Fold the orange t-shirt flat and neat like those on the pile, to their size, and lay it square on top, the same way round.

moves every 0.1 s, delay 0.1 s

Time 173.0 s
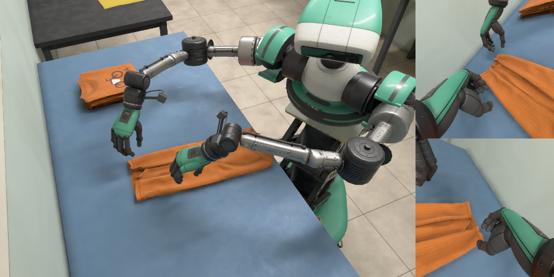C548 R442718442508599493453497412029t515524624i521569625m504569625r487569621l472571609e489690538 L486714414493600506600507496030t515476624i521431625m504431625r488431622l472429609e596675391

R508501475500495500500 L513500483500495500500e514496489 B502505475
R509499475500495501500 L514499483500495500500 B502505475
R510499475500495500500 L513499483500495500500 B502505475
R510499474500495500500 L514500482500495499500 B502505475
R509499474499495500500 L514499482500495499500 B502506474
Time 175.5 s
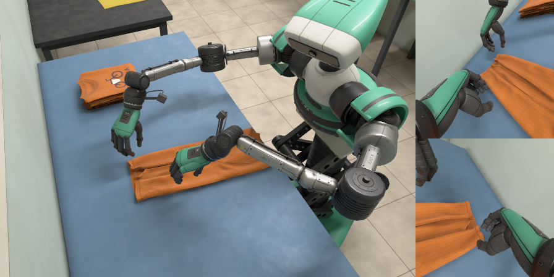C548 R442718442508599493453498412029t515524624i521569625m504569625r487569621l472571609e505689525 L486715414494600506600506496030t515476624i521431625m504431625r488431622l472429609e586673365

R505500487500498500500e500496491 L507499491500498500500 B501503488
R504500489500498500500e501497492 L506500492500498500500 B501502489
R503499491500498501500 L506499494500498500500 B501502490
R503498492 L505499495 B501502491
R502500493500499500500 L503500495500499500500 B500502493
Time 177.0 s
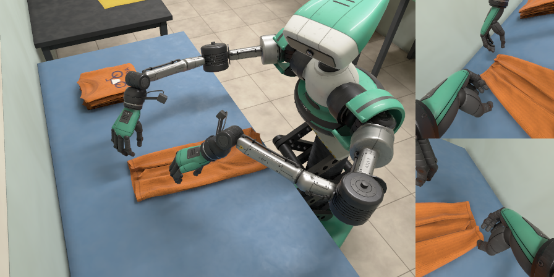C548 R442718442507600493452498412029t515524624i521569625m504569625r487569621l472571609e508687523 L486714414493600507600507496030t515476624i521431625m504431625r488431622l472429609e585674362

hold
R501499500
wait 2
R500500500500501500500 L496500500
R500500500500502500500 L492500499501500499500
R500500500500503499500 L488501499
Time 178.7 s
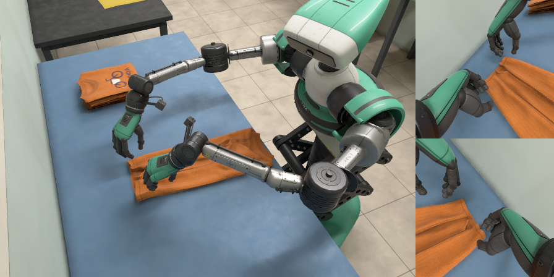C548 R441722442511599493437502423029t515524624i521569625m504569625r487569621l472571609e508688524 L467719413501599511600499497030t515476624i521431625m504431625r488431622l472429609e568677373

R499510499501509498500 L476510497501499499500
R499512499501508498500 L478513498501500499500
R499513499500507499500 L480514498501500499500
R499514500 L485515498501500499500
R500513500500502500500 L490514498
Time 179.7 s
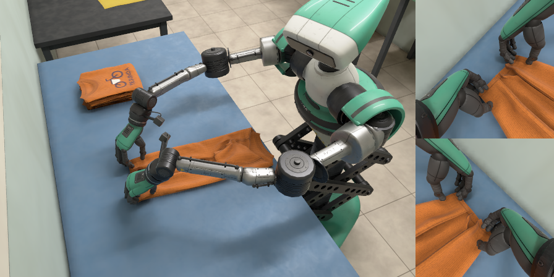C548 R440734441513599493424505435029t515524624i521569625m504569625r487569621l472571609e509693523 L451734411506599514600494497030t515476624i521431625m504431625r488431622l472429609e556684388

Lm500499500
hold
Rm500502502
Rt500501500i500501501 Lm499498501
Lt500499500
hold
Rm500503501 Lm500498501
Lt500500501
Lm500497501
Rm500503502
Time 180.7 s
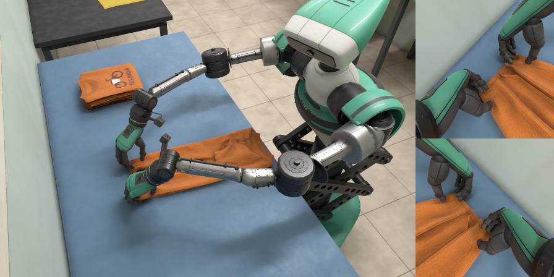C548 R440734441513599492424505435028t515525624i521569626m504568625r487569621l472571609e509693523 L451735411506599514600495497029t515475625i521431625m504432625r488431622l472429609e556685388

hold
Rt500499500m500504502
Ri501500499 Lm500497502
Lt500500499
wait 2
Ri499500500
Rm499505501
hold
R500503500501500499500t500502500m500500501r500498500l500498500 Lt500499500i500502500m500501501r500503500l500502500
R500504501502500496500t500505500i500497501m500496501r500495500l500495500 L501503499501500497500t500496500i500505500m500505500r500506500l500505500
R501504502502500494500l500495500 L502503499502500494500i500505500m500505500
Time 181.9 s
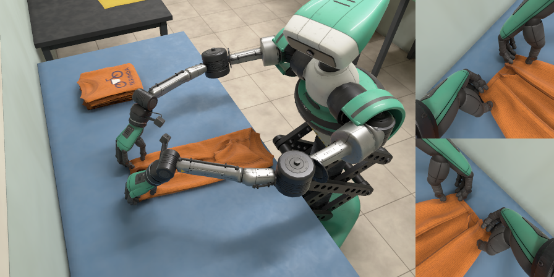C548 R440734441513599492424505435029t515525624i521569625m504568625r487569621l472571609e509693523 L451735411506599514600495497028t515475624i521431625m504432626r488431622l472429609e556685388

R502504503502500495500t500505500i500496500m500496500r500495500l500495500 L503504500502500494500t500496500i500505500m500506500r500506500l500505500
R503504503t500504500i500494500m500496501r500495500l500495500 L504503500t500496500i500505500m500505500r500506500l500505500
R503504503501500498500t500504500i500494500m500496501r500495500l500495500 L504503500i500505500m500504500r500505500l500505500
R503504503t500505500i500495500m500497501r500495500l500494500 L504503499t500497500i500505500m500504501r500505500l500505500
R503504503t500505500i500494500m500496501r500495500l500494500 L504502499t500496500i500506500m500503501r500505500l500505500
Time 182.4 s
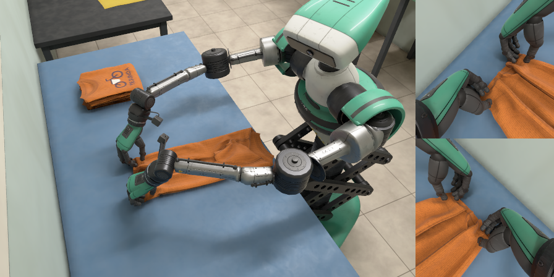C548 R441734442519598494425511435014t515532625i521562626m504559625r487560621l472562609e509693521 L452735411511598516599489497013t515469624i521440626m504442624r488441622l472437609e555685390

R503503504t500505500i500494500m500496501r500495500l501494500 L504502500t500496500i500506500m500503501r500505500l500505500
R503503504t500506500i500494500m500496501r500495500l501494500 L504502500t500496500i500506500m500504501r500505500l500505500
R503503503t500506500i500493500m500496501r500495500l500494500 L504502499t500496500i500506499m500504500r500506500l501505500
Rt499507499i500493499m500496500r500495500l500494500 L503502499t500496500i500506498m500504500r500506500l501505500
Rt499508499i500493498m500495500r500495500 Lt499495500i500505499m500504501l500505500
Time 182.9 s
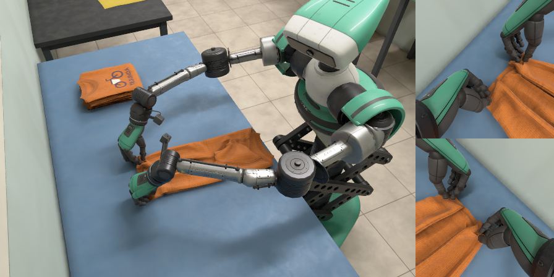C548 R443734443519598494425511435001t516537625i521554626m504553625r487553622l472553610e509693524 L454735411511598516599489497000t516464624i521448626m504449625r488449622l472445609e556685388

Rt499505499m500497500r500496500 Lt499495500m500504501l500504500
Rt501520493i499490496m500496498 Lt499494500
Rt503536483i498482492m501492495 Lt500492499
Rt506547472i497474487m501488493 Lt500491499
Lt500489496i500505498m500503498
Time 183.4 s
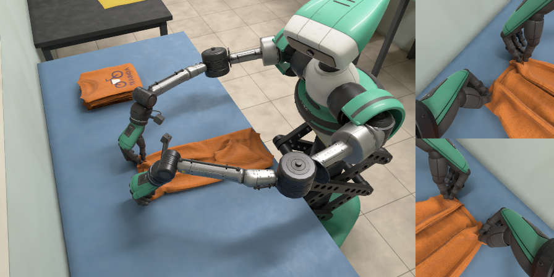C548 R443734443519598495425511435000t516538626i521552626m504551625r487547622l472549609e509693524 L454735411511598516599489497000t515461626i521451625m504453626r488453622l472451609e556685387

R500503501500500500500 L501502500500500500500t502473488i499514494m500507496
R501501502500500501500 L501499500500500501500t505461477i497522489m501511494
R501497502499500502500e499497509 L501496500499500502500t506459474i494524488m502510494e504494493
R501494502499500504500t505543474 L501491500498500504500t506469479i494519490
R502490501498500505500 L502488501498500505500i495521489
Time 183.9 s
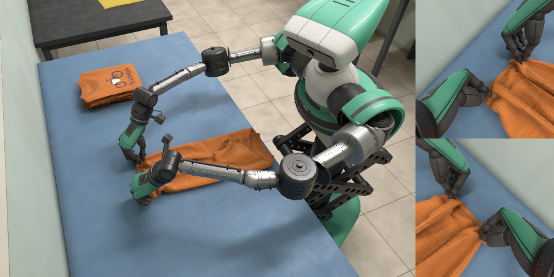C548 R443734443518598494425510435000t517541625i521553626m504549624r487547622l472549609e508693526 L454735411511598516599490497000t515446620i524454624m504456624r488453622l472451609e557684386

R504488501498500505500 L504488501498500506500t507473481m502508495
R504487502498500506500 L504488502498500506500
R504488502498500506500 L505488502498500506500t507473482
R505489502497500506500 L506488502498500506500t501512505i499497501m500492503r500496500l500497500
R506490502497500506500 L506490502498500506500l500496500
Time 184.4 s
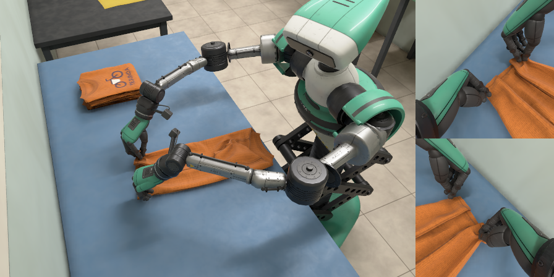C548 R444728444507599491424500435000t517541625i521553626m504549624r487547622l472549609e508692533 L456729411500599512600501497000t514445619i522453624m505461621r488453622l472451609e562681380

R506491502498500505500 L506491502498500505500
R505494502499500504500 L505493502499500504500t501509503i499501500m499490505
R504496501499500503500 L504495502499500503500t501507502i500502499m499491505
R503498500 Lt500504500i500503499m498492505
Lt500506501i500502500
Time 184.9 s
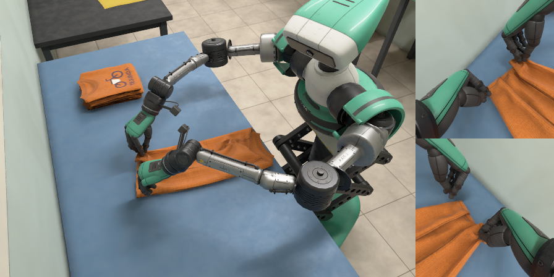C548 R447724445499599487424491435000t517541625i521553626m504549624r487547622l472549609e509693539 L458724412491599509600509497000t514446620i522451625m505460620r488449622l472447609e566679375

Lt499509502i501499501m498491506
Lt498510502i501498500m497490506
Lt498509502i501498501
Lt498508501
Lt497508501i501497501
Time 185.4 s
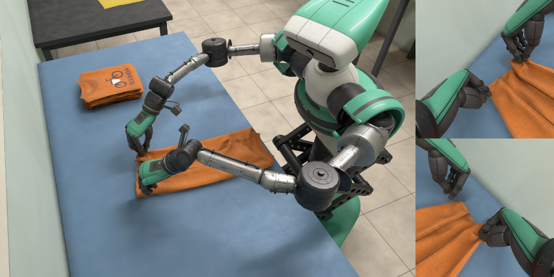C548 R447724445499599487424491435000t517541625i521553626m504549624r487547622l472549609e509693539 L458724412491599509600510497000t514447618i523452624m505461620r488449622l472447609e566679375

Li502497501m497490507
hold
Lt496508502
Lt495508501m496489507
Li502495502
Lt495508501i503495502r500499500
L498500501t495516503i503489503m495482508r500495500l499493501
L496501501500501500500t494528504i503478504m495472509r500485500l499485501
L495502502499502499500t494533504i502475504m495466509r500481500l500482500
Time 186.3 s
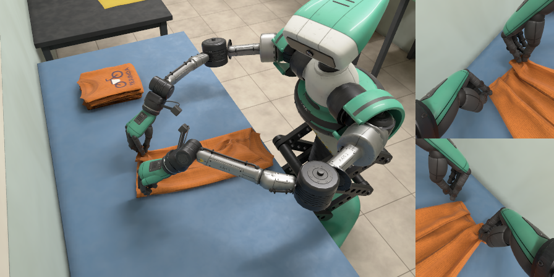C548 R447724445499599487425491435000t517541625i521553626m504549624r487547622l472549609e509693539 L458725412491599509600509497000t515452616i526447626m504457622r488446622l472443610e566679375

L494503502t497524502i500480502m497481502r500487500
L493504502499502499500t501511501m498489500r501495499l501491499
L493506502499502498500t502503501i498493499m499493500r500495499l501494500
L494507502t502500502i498493499m499495500
L495508503499501499500t502499502i498494499
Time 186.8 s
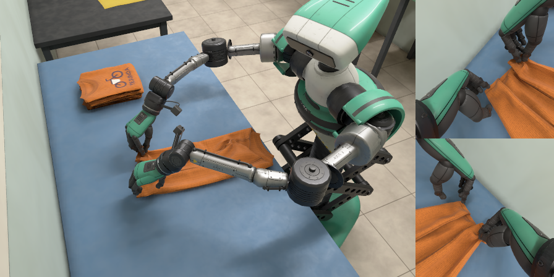C548 R447724445499599487425491435000t517541625i521553626m504549624r487547622l472549609e509693539 L454727413494600507600506494040t511482621i525428629m500427628r487427621l473424609e562681379

L496509502i498495498
L497510501500501500500t502499501
L498510500
L500509500i499502498e499501501
L500508500m500500499
